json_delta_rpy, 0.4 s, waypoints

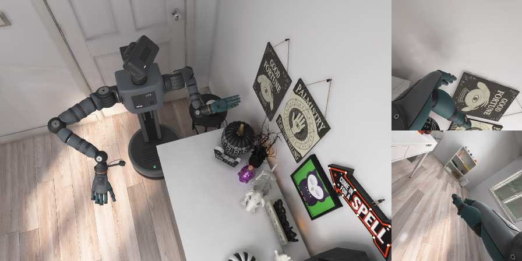R 486 -318 845, 17 -21 -96, 96 -18 21, 0, tips 65 96 80, 23 80 105, 5 84 111, -13 79 106, -31 68 91. L 161 483 931, 41 44 80, 27 -90 36, 96, tips 15 13 123, 21 -106 124, 4 -106 125, -13 -107 121, -28 -104 103. Camera 984 -20 2317, -44 16 -89, 30 96 2

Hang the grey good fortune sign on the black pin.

{"right": {"position": {"x": -0.2, "y": -0.2, "z": 0.1}, "thumb": {"thumb_x": -0.3, "thumb_y": 0.5, "thumb_z": -0.2}, "index": {"index_x": -0.1, "index_y": -0.8, "index_z": 0.5}, "middle": {"middle_x": 0.0, "middle_y": 0.1, "middle_z": 0.0}, "ring": {"ring_x": 0.0, "ring_y": 0.0, "ring_z": -0.1}, "little": {"little_x": -0.5, "little_y": 0.0, "little_z": 0.2}}, "left": {"position": {"x": 0.5, "y": 1.8, "z": -1.0}, "thumb": {"thumb_x": 0.1, "thumb_y": 0.1, "thumb_z": 0.7}, "index": {"index_x": -0.1, "index_y": -0.1, "index_z": 0.2}, "middle": {"middle_x": 0.1, "middle_y": -0.2, "middle_z": 0.0}, "ring": {"ring_x": 0.1, "ring_y": 0.2, "ring_z": -0.1}, "little": {"little_x": 0.9, "little_y": -0.7, "little_z": -0.6}}}
